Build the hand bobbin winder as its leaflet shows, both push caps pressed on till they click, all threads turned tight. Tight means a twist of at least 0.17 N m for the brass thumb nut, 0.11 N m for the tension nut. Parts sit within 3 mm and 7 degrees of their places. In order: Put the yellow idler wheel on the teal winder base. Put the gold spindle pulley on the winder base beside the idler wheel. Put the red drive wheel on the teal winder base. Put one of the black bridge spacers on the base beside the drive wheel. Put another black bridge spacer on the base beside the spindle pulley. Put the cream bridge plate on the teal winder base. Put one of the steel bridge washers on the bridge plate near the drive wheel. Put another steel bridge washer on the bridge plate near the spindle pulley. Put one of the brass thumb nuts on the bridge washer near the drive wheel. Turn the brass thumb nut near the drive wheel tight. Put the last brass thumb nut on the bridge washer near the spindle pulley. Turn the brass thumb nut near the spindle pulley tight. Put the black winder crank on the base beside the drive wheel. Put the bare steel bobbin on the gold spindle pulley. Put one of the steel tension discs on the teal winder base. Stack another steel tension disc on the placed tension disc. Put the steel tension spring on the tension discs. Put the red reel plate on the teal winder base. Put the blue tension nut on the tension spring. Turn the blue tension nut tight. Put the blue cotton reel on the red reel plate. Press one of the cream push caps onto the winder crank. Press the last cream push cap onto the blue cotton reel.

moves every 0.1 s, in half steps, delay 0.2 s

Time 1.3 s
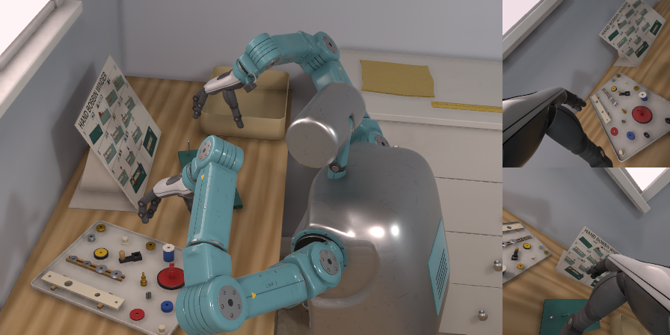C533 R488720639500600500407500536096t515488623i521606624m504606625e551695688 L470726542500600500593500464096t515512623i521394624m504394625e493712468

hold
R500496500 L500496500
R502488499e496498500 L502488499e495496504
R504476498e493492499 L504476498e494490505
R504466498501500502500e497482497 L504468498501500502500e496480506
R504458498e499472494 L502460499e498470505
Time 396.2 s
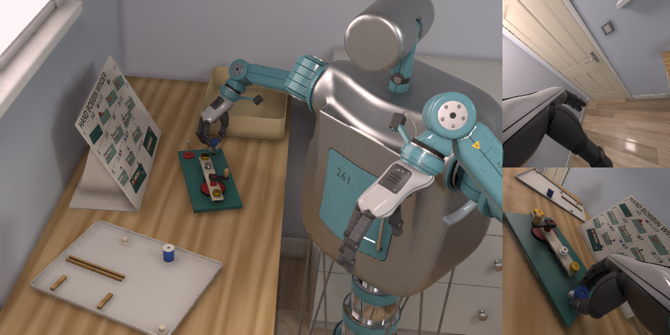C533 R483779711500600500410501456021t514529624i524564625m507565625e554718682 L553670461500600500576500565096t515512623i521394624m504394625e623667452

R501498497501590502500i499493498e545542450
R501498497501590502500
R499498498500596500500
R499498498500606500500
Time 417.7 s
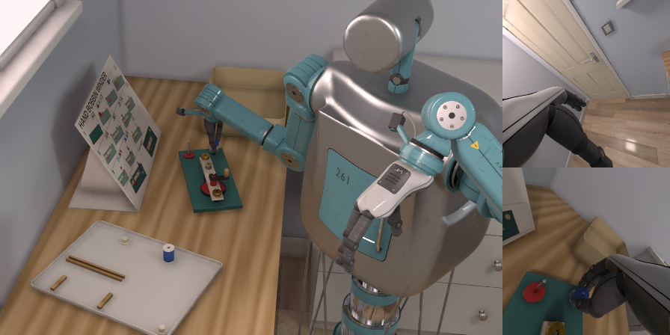C533 R482780711500600500523500597019t512530624i524563625m507565625e540747652 L553670461500600500576500565096t515512623i521394624m504394625e623667452

hold
Rt505515495i499494498m499492497
Rt499500500i500499500m500499500
Rt499499500i500501500m500501500
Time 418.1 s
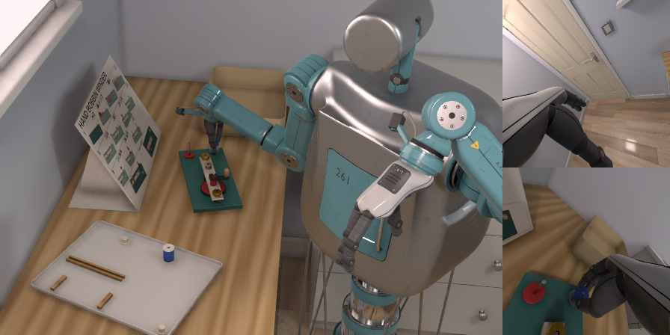C533 R483780711500600500523500597020t512530624i524563625m507565625e540747652 L553670461500600500576500565096t515512623i521394624m504394625e623667452

Rt500499500i500502500m500502500
Rt500499500i499503500m500502500
Rt500499500i500503500m500503500
Rt502494500i500507500m500505500
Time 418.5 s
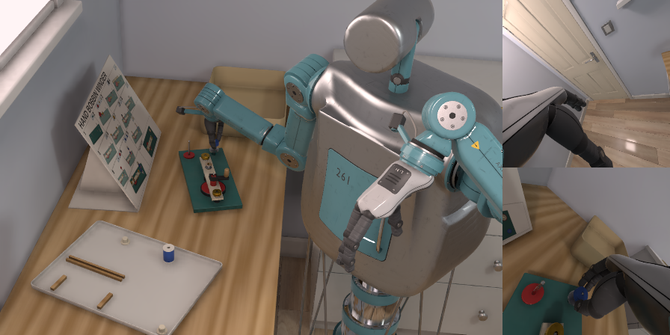C533 R483779711500600500523500597025t512527624i524565625m507567625e540747652 L553670461500600500576500565096t515512623i521394624m504394625e623667452

Rt503494500i500505500m500504500
Rt503496500
Rt502499500
hold
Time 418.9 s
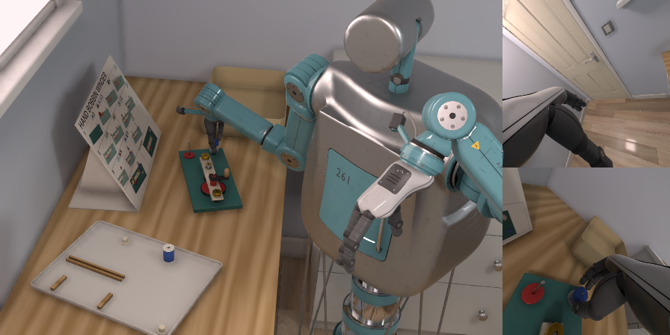C533 R483779711500600500523500597035t514522624i524571625m507572626e540747653 L553670461500600500576500565096t515512623i521394624m504394625e623667452

hold
R499476494
R497454486500498500500
R493452467500488500500
R491464448500476500500
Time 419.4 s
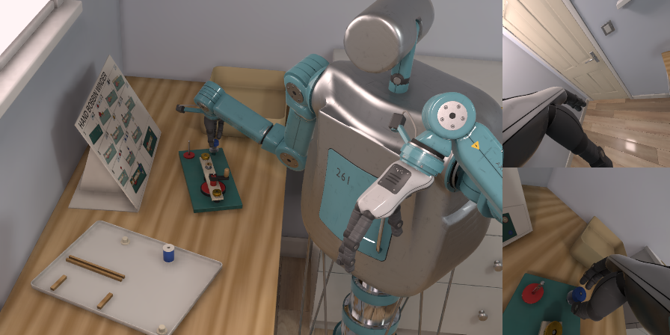C533 R483776710500600500523500597035t515521624i524571625m507572626e540747653 L553670461500600500576500565096t515512623i521394624m504394625e623667452

R487482427500466500500e530506488
R484494415499464498500e534506483
R484500410499464498500e529508479
R482500411498462501500e527508478
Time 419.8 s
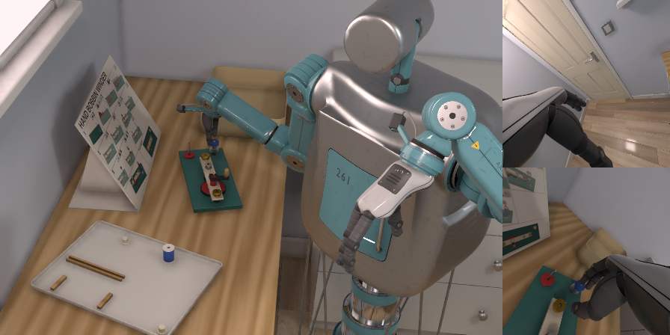C533 R480770698500600501504499600035t515522624i524571625m507572626e544748652 L553670461500600500576500565096t515512623i521394624m504394625e623667452

R482502411498462501500e525506479
R483500409498462501500e521504484
R483500409500464500500e517504486
R484500410499464498500i500501500
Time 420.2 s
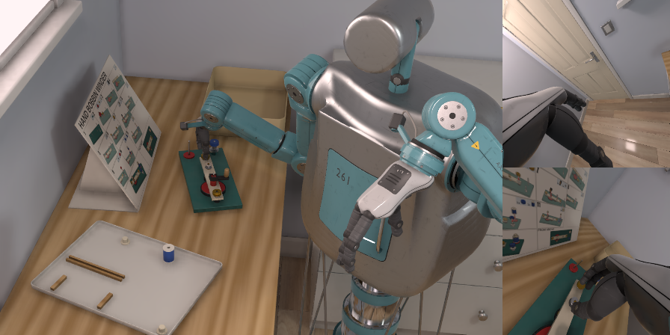C533 R477769679500600501477499597035t515522624i524571625m507572626e550749647 L553670461500600500576500565096t515512623i521394624m504394625e623667452

R482500411497462499500
R482502411498462501500
R482500411498462501500e500496509
R481498410498464501500e490482544
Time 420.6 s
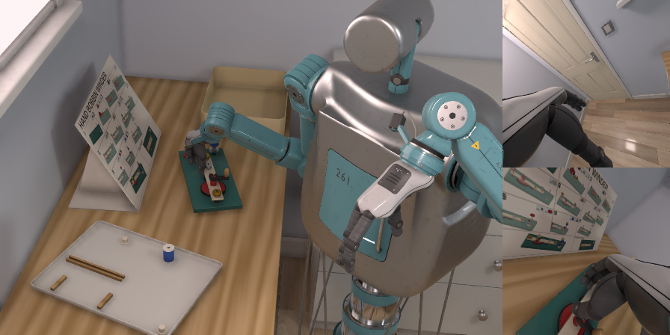C533 R473770658500600501449499586036t515521624i524572625m507572626e553750644 L553670461500600500576500565096t515512623i521394624m504394625e622667452

R484500410500464500500e477476561
R484504410499462498500e471484539
R484504410497462499500e470498512
R483506409497462499500
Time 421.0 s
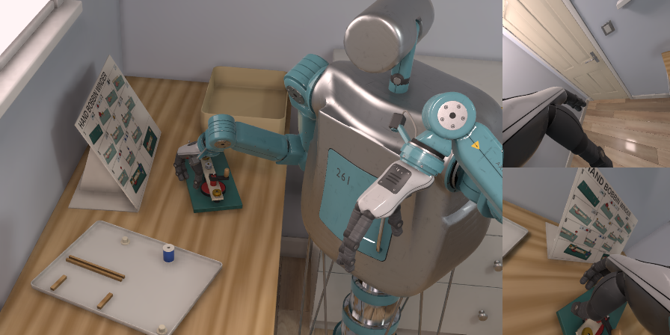C533 R469770639500600501428499569036t515521624i524572625m507572626e549747652 L553670461500600500576500565096t515512623i521394624m504394625e623667452

R482510411498462501500
R482514411500462500500
R482516411500464500500
R483518409497464499500
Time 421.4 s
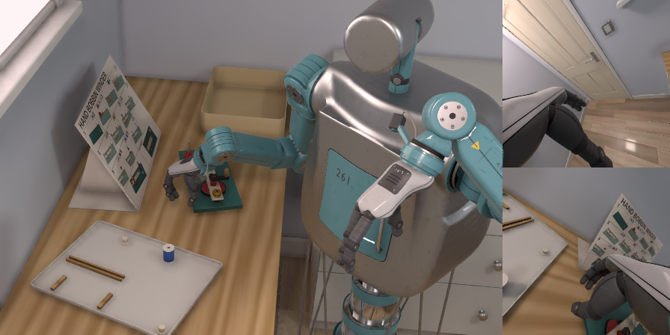C533 R466771622500600501413499550036t515521624i524572625m507572626e544748651 L553670461500600500576500565096t515512623i521394624m504394625e623667452

R484518410497464499500
R484518415498464501500e462504485
R487522432498472501500
R491524455500480500500
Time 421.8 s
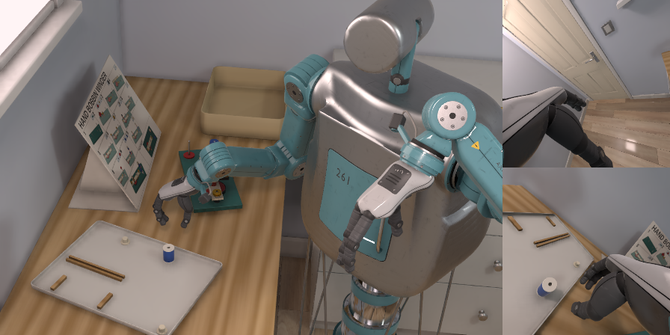C533 R463775603500600501403500525036t515521624i524572625m507572626e537750647 L553670461500600500576500565096t515512623i521394624m504394625e623667452

R496516477500490500500
hold
R500500500
hold
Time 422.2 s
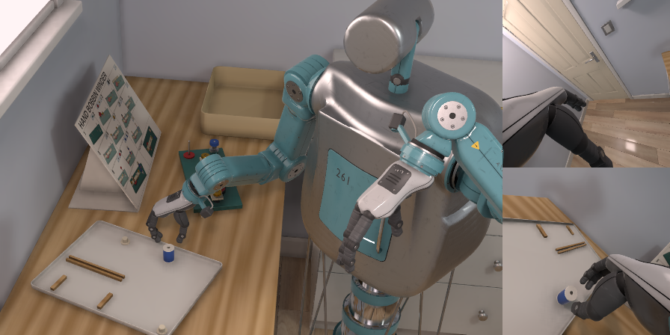C533 R461779594500600501401500513036t515521624i524572625m507572626e532751644 L553670461500600500576500565096t515512623i521394624m504394625e623667452

hold
R500514491497500499500
R499528482
R500534484
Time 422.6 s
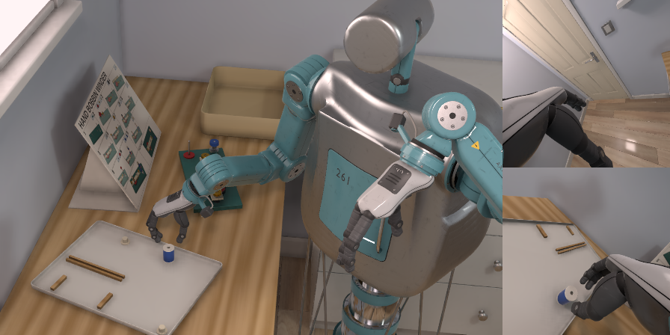C533 R461779594500600500401500513036t515521624i524572625m507572626e532751644 L553670461500600500576500565096t515512623i521394624m504394625e623667452

R500532491
R501520497
hold
hold
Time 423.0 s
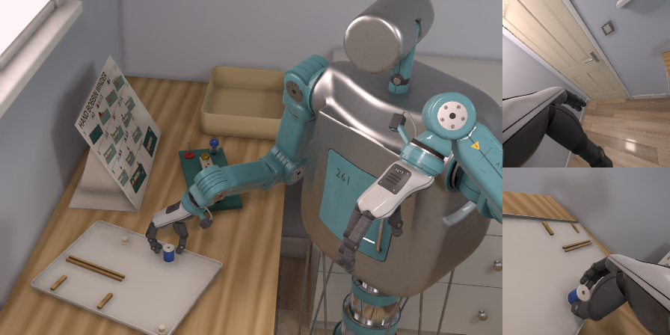C533 R461786591500600499401500513036t515521624i524572625m507572626e534751642 L553670461500600500576500565096t515512623i521394624m504394625e623667452

Rt500503500i500498500m500496500
Rt500505500i500496500m500494500
Rt500505500i500496500
Rt500505500i500496500m500494500
Rt500504500i500496500m500494500
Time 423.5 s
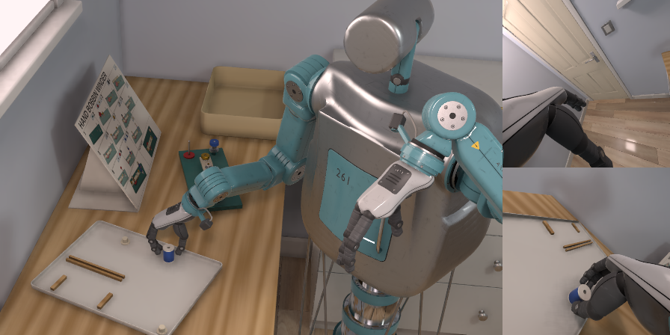C533 R461786591500600499401500513031t515524624i524571625m507569626e534751642 L553670461500600500576500565096t515512623i521394624m504394625e623667452

Rt500499500i500496500m500499499
Rt500499500i500496500
R500502500i500495500
Rt500502500i500501500m500499500
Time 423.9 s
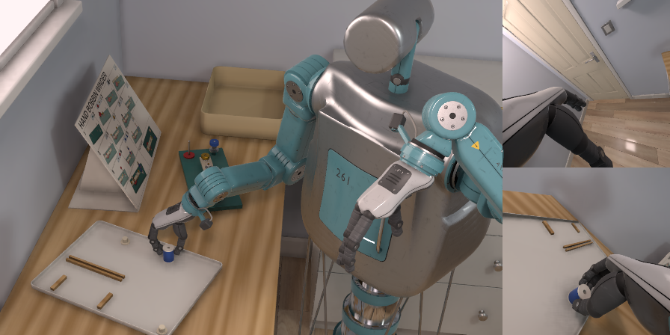C533 R461786591500600499401500513024t515526625i524566625m507565626e534751642 L553670461500600500576500565096t515512623i521394624m504394625e623667452

Rt501510498i499498499m499496499
Rt501516496i499495498m499493498
hold
Rt501512497
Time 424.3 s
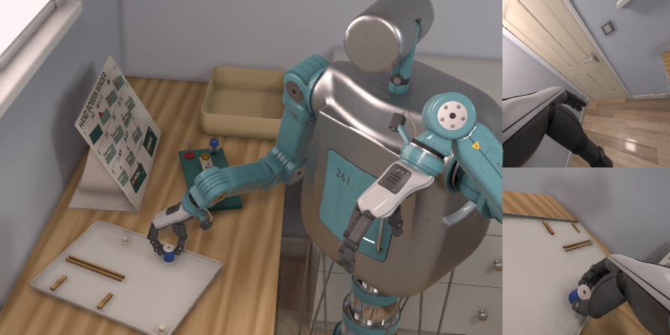C533 R461786591500600499401500513024t515526625i524565625m507565625e534751642 L553670461500600500576500565096t515512623i521394624m504394625e623667452

Rt501512497i499493498m500493498
hold
hold
R500490500
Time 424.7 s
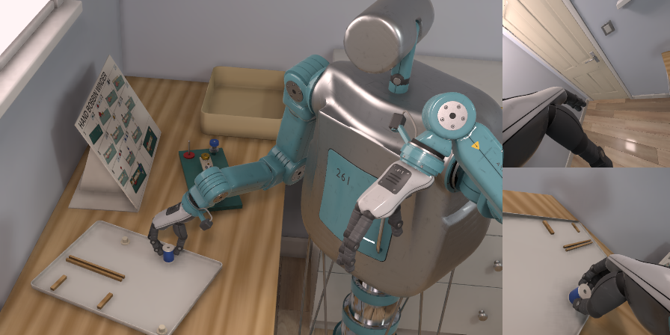C533 R461786591500600499401500513021t515528624i524564625m506564625e534751642 L553670461500600500576500565096t515512623i521394624m504394625e623667452

R500478504
R496468521
R493462541
R490452563
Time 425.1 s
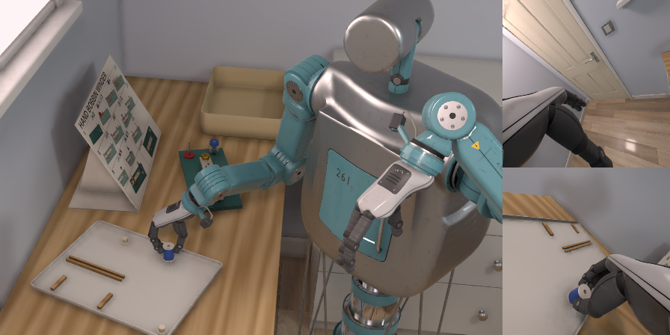C533 R461783592500600499401500513021t515528624i524564625m506564625e533751643 L553670461500600500576500565096t515512623i521394624m504394625e623667452

R486444581e493470561
R484442589t500513496
R483442592t500515496i498492498m500494497
R482444595t501517495i498490497
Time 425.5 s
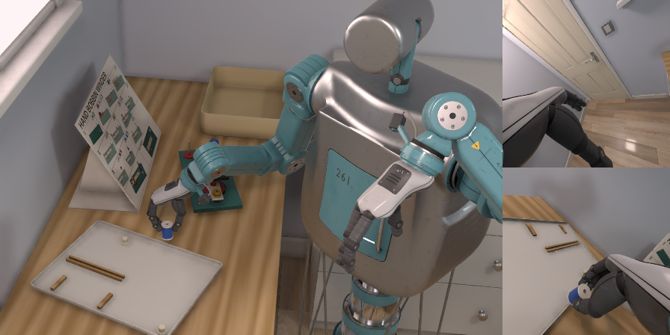C533 R459773606500600499401500513021t515528624i524565625m506562625e533745655 L553670461500600500576500565096t515512623i521394624m504394625e623667452

R481448598t502518495i498489497m500494498
R482462602
R482476607t503517495m500494498
R484488610
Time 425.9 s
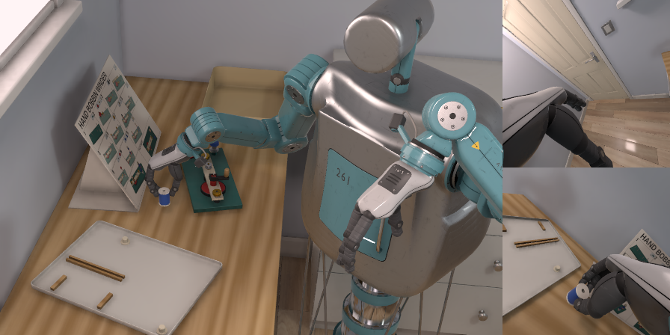C533 R455762624500600499401500513020t514529624i524565625m506562624e534740663 L553670461500600500576500565096t515512623i521394624m504394625e623667452

R488496610
R498500611503500501500
R509500610
R518502609
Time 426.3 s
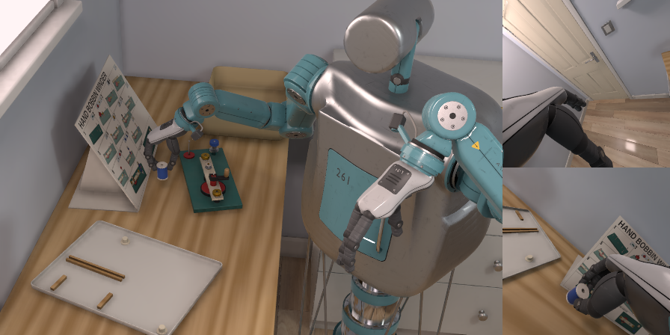C533 R452759647500600499401500513020t514529624i524565625m506562625e540734670 L553670461500600500576500565096t515512623i521394624m504394625e623667452

R523504611
R527506609
R528510608
R526514607
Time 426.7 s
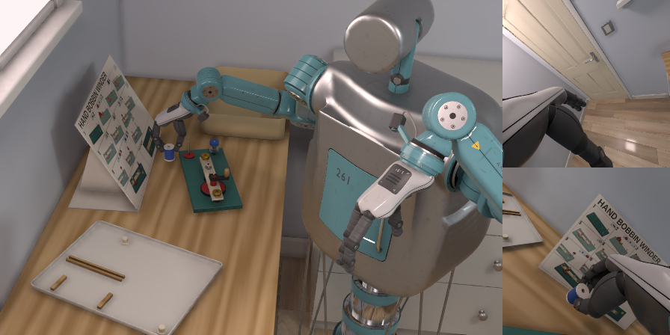C533 R456759673500600500401500512020t514529624i524565625m506562625e551728675 L553670461500600500576500565096t515512623i521394624m504394625e623667452

R526516607
R525516603
R524516596
R519518574
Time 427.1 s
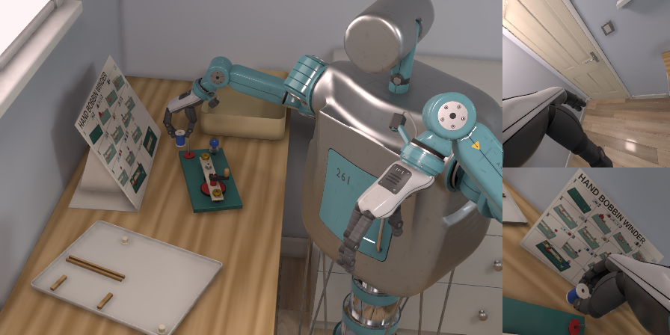C533 R461762695500600500401500513020t514529624i524565625m506562625e554724678 L553670461500600500576500565096t515512623i521394624m504394625e623667452

R512520550
R505516525
hold
Rt503511497i498491497m500497498
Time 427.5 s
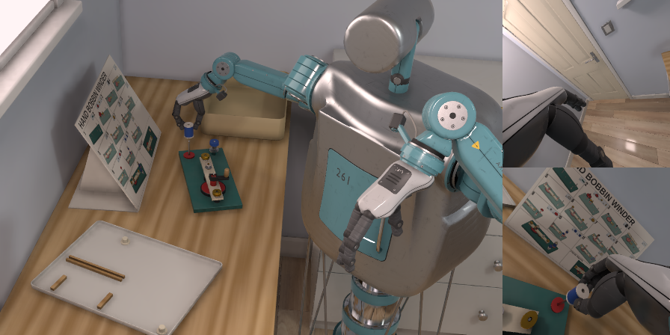C533 R465766710500600500401500513020t514529624i524565625m506562625e554722679 L553670461500600500576500565096t515512623i521394624m504394625e623667452

hold
hold
Rm500497499
hold
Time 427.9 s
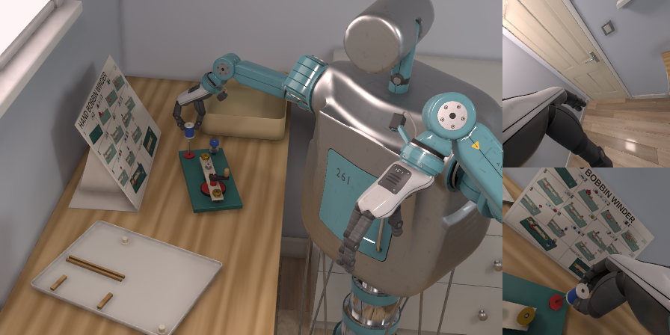C533 R465767710500600500401500513021t515528624i524565625m506562624e554722679 L553670461500600500576500565096t515512623i521394624m504394625e623667452

hold
R502504492494500501500
R503510485489500501500
R500512488
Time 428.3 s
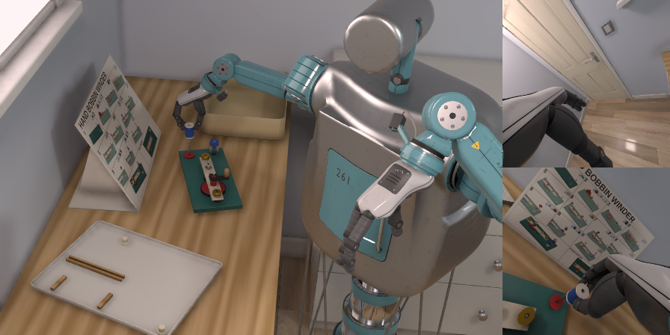C533 R465767710500600500401500513021t515528624i523565625m506561624e554723679 L553670461500600500576500565096t515512623i521394624m504394625e623667452

R498512497
R498512501
R498512501
R500512500
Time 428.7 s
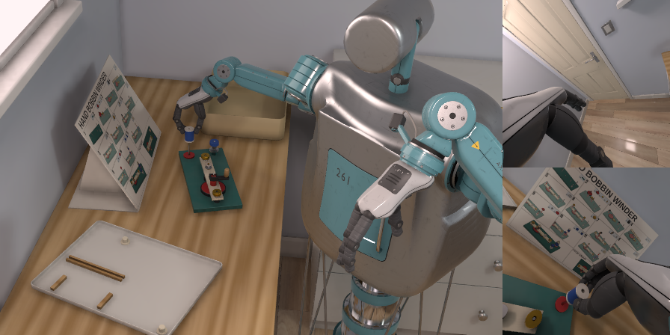C533 R465769708499600495401500513021t515528624i523565625m506561624e553724678 L553670461500600500576500565096t515512623i521394624m504394625e623667452

R500512500
R500508500
R500504500
hold
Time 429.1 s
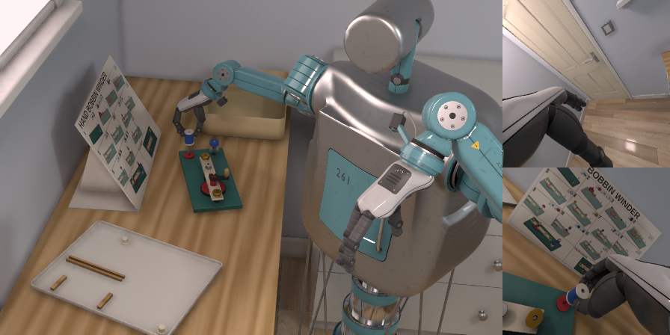C533 R465771708499600495401500513021t515528624i523565625m506561624e553725677 L553670461500600500576500565096t515512623i521394624m504394625e623667452

hold
hold
R500514500
R500526500
R500532500
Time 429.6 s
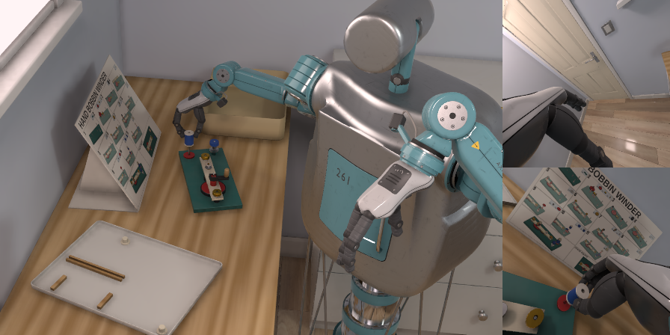C533 R465772708499600495401500513021t515528624i523565625m506561624e553725677 L553670461500600500576500565096t515512623i521394624m504394625e623667452

R500532500
R500530500
R500522500
R500512500
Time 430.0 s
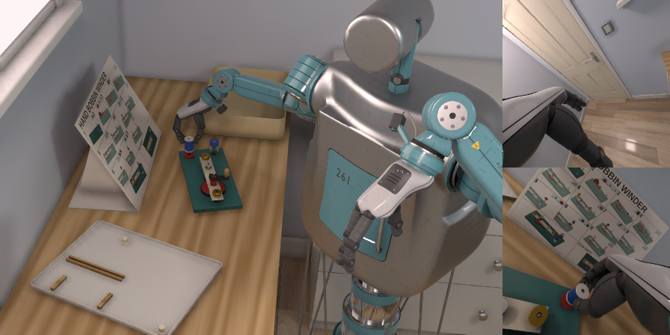C533 R465779708499600495401500513021t515528624i523565625m506561624e552727676 L553670461500600500576500565096t515512623i521394624m504394625e623667452

hold
hold
hold
Rt501506499i499496499m500499500
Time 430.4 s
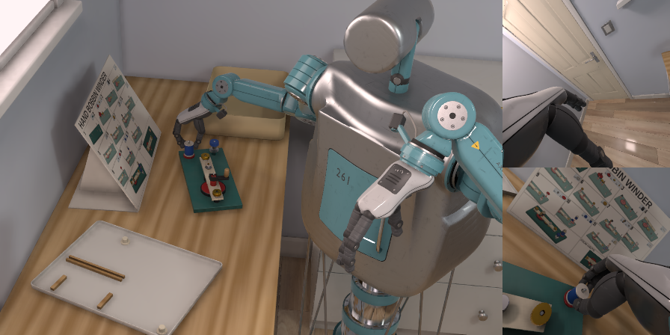C533 R465781708499600495401500513021t515528624i523565625m506562624e552728675 L553670461500600500576500565096t515512623i521394624m504394625e623667452

Rt500501500i500499500m500499500
Rt500499500i500501500m500501500
Rt500498500i500502500m500502500
Rt500498500i500502500m500503500
Rt500497500i500503500m500503500
Rt500497500i500503500m500504500
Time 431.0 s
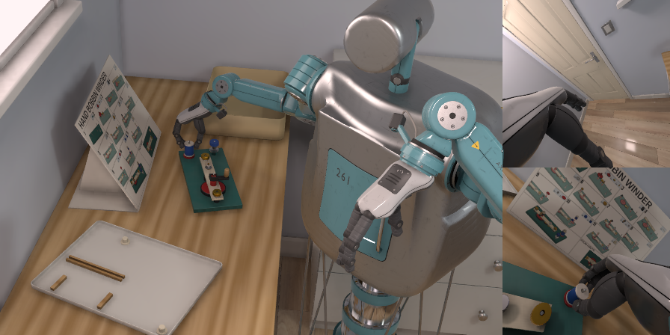C533 R465781708499600495401500513025t515526624i524567625m506563625e552728675 L553670461500600500576500565096t515512623i521394624m504394625e623667452

Rm500505500
Rm500505501
hold
R499488498
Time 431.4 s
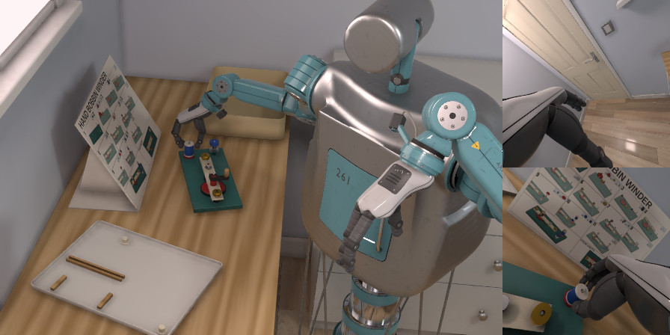C533 R465781708499600495401500513032t514523624i524570625m506569625e552728675 L553670461500600500576500565096t515512623i521394624m504394625e623667452

R499466494
R493456474t501501500
R481464442
R471474415i500499500m500499500
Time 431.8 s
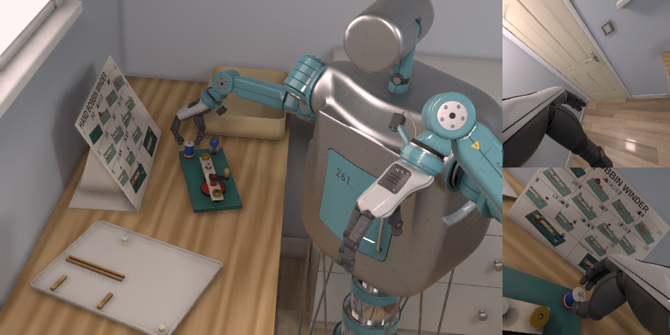C533 R464777707499600496401500513033t514523624i524570625m506570625e552727676 L553670461500600500576500565096t515512623i521394624m504394625e623667452

R468480401t500501500
R466482398500500500500t500503500
R465486396502500499500t500507499i500497500m500497499
R465490396t500502500i500499500m500499500
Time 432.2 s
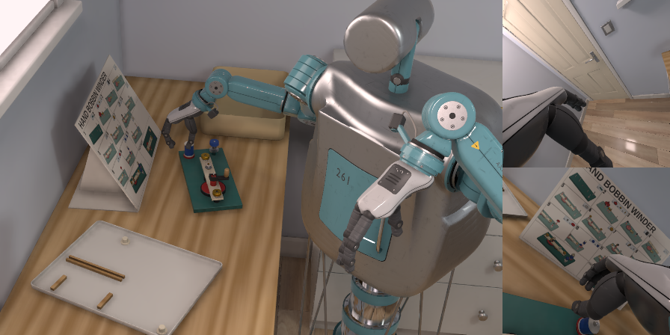C533 R458771689499600496401500513031t515524624i524570625m506570625e553728674 L553670461500600500576500565096t515512623i521394624m504394625e623667452

R465494396t500505499i500497499m500497499
R466496398501498502500t500498500i500499500m500499500
R467498397
R466500395502500499500t500499500i500501500
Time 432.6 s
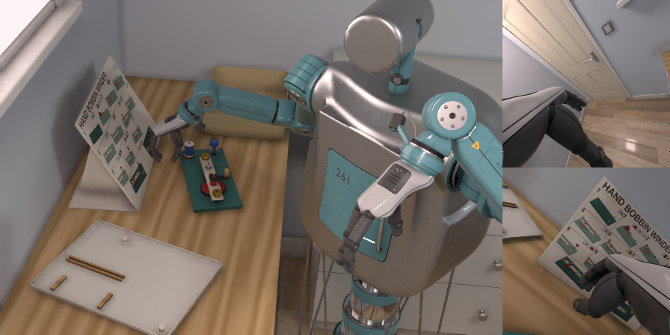C533 R451769667500600497401500513024t515528624i524567625m506567625e547733671 L553670461500600500576500565096t515512623i521394624m504394625e623667452

R465502396t500505500i500499500m500498500
R464508399t500501500i500499500m501500500
R467518399t500505499i500497499m500498499
R468528401t500498500i500499500m500500501
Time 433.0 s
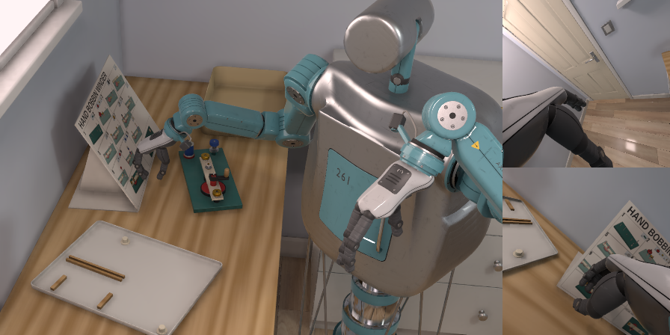C533 R444770645500600499401500513023t515529624i524567625m506566625e537739665 L553670461500600500576500565096t515512623i521394624m504394625e623667452

R469536403503500501500m500500501
R468540406t500497501
R470540409
R476538424
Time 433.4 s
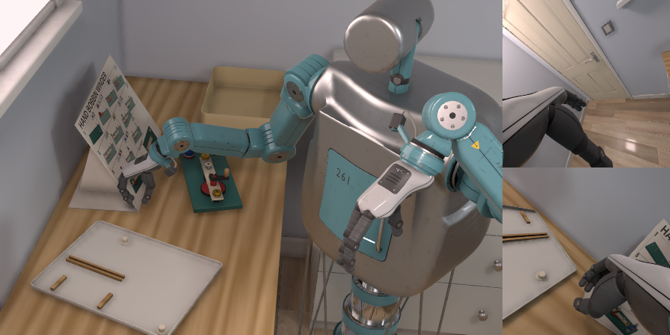C533 R437776624500600500401500513022t515529624i524566625m506566626e526744655 L553670461500600500576500565096t515512623i521394624m504394625e623667452

R484534447
R492526470
R496514489
hold
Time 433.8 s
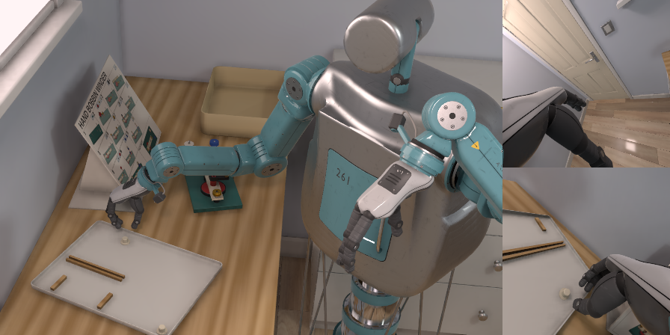C533 R432783610500600500401500513024t515528624i524566625m507566626e519748644 L553670461500600500576500565096t515512623i521394624m504394625e623667452

R500500500
hold
R501502497
R499510489502498499500
R499520482
R500528484
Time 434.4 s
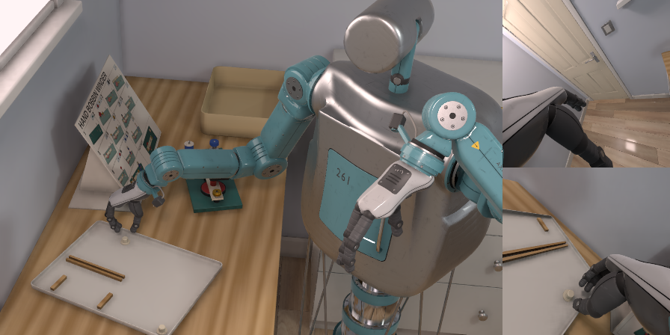C533 R432785609500600500401500513024t515528624i524566625m507566626e519749642 L553670461500600500576500565096t515512623i521394624m504394625e623667452

R501530493
R501518497
hold
R500502500
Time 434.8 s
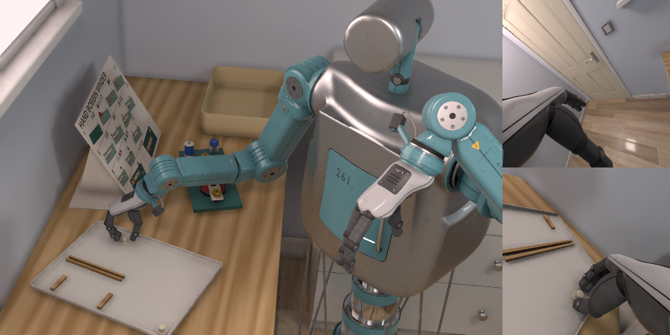C533 R432790607500600501401500512024t515528624i524566625m507566626e519749640 L553670461500600500576500565096t515512623i521394624m504394625e623667452

Rt500503500i500498500m500496499
Rt500505500i500496500m500494499
Rt500505500m500494500
Rt500505500i500496500m500495500
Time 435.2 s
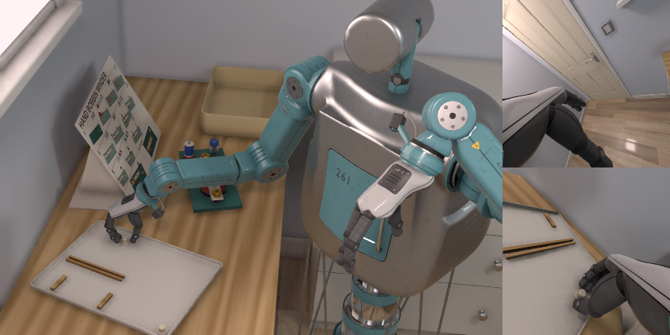C533 R432791607500600501401500512023t515528624i524565625m507566626e520749640 L553670461500600500576500565096t515512623i521394624m504394625e623667452

Rt500504500i500496500m500495500
Rt499500500i500496500m500499500
Ri500496500
R500500500i500496500
